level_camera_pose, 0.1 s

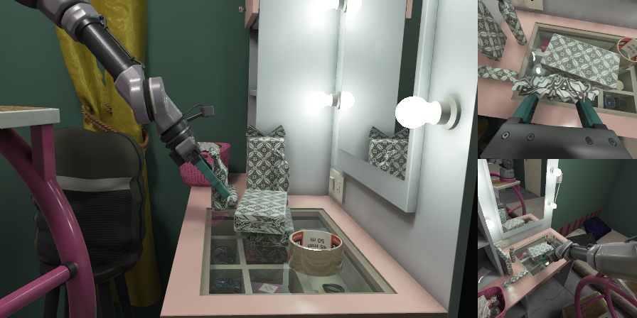R -31 221 841, 63 78 8, 13 0 -99, 57. Camera 303, 0 18 98, 100 -2 0
R492555460563578508513500401057

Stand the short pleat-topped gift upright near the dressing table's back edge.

R496545456562578509514500401054
